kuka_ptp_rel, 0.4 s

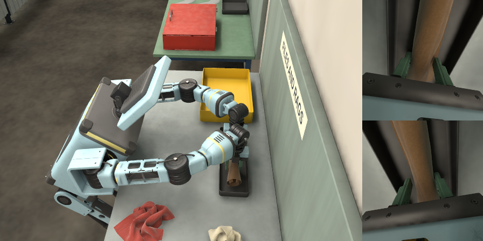R joints 134 5 -95 50 101 -94 -45, 642 -57 32, -4 -1 -100, 100 0 -4, 48. L joints 131 11 -90 55 97 -97 -46, 643 97 27, -5 0 -100, -100 0 5, 47. Torso joints 296. Base. Camera 540 -1173 1276, -9 75 -65, 100 10 -3

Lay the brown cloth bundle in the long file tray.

R: PTP_REL {A1 0.98, A2 0.10, A3 -2.28, A4 0.55, A5 2.02, A6 1.22, A7 0.07}
R: GRIP(65.9)
L: PTP_REL {A1 0.40, A2 0.69, A3 -0.67, A4 1.56, A5 0.24, A6 1.08, A7 1.20}
L: GRIP(66.3)
